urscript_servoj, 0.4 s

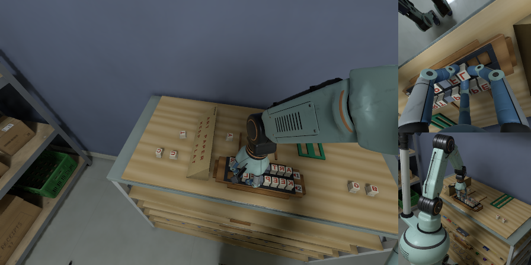R joints -19 12 124 -5 35 -6, 347 127 916, 0 0 -100, 87 49 1, 20, tips 0 -19 146, 13 7 145, -17 10 146. Torso joints 248. Base. Camera 48 225 1489, 61 12 -78, 20 -98 0
servoj([-0.3358, 0.2101, 2.1658, -0.0902, 0.6115, -0.1049])
rq_move(220)
set_thumb([0.000, -0.019, 0.146])
set_index([0.013, 0.007, 0.145])
set_middle([-0.017, 0.010, 0.146])
set_torso([0.248])
set_base([0.000, 0.000, 0.0000])

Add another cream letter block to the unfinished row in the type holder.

servoj([-0.3356, 0.2096, 2.1667, -0.0898, 0.6106, -0.1053])
rq_move(206)
set_thumb([0.000, -0.023, 0.146])
set_index([0.016, 0.009, 0.145])
set_middle([-0.020, 0.011, 0.146])
